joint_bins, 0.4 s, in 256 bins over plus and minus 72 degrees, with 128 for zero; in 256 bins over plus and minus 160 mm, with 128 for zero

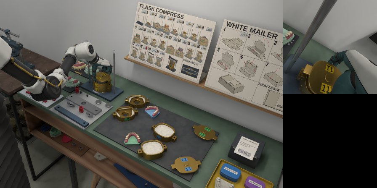R joints 22 21 73 -3 -66 38, 536 -461 97, 0 0 -100, 76 -65 0, 79, tips 16 1 125, 24 94 126, 7 96 125, -10 43 56, -22 41 51. Torso joints 452. Base. Camera -744 -699 934, 80 1 -59, 4 -100 5

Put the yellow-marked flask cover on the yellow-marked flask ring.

128 128 126 128 131 127 170 128 128 128 128 128 128 128 128 128 128 128 128 128 128 128 128 128 128 128
